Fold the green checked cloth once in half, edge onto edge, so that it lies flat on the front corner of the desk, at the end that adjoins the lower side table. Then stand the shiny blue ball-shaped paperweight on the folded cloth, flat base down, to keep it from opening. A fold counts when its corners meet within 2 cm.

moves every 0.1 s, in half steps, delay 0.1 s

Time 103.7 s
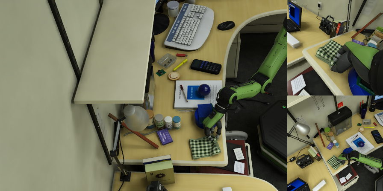C547 R545855499510595469406499466007t515531625i516562626m506544574r490540566e613839568

R498506489499500498500t500506500i500495500
R499506487t499506500i500495500
R498508485497500499500t500506499i501494500
R499508484t500507500i501494500
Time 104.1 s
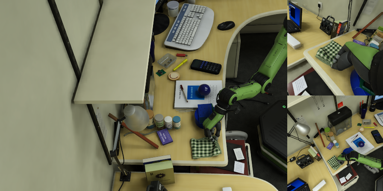C547 R544855496511594468406499466000t515538625i516556626m506544574r490540566e612838567

R500506486499500498500t500507499i501494499
R499506487t500507499i501492498
R500508488499500498500t501507498
R502506492t501513495i502486495m500500498r500500498
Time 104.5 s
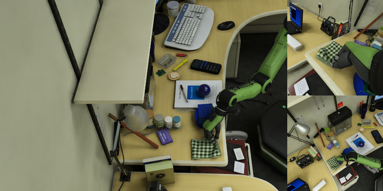C547 R544855494511594467406499466000t515540626i516554626m506544574r490540566e612837566

Rt502519492i504480492m500500497r500500497
R501506497t502521491i504478491m500500497r500500497
Rt502521492m500500497r500500497
Rm500500497r500500497
Rm500500497r500500497
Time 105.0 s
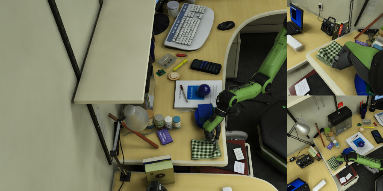C547 R544855493512594467406499466000t515540625i516553626m506544571r490540562e612836565

Rm500500497r500500497
R500502500t502518493i503482493m500500497r500501497
R500494500t502516494i503485494m500500497
R498484501t501514495i502486495m500500497r500501498
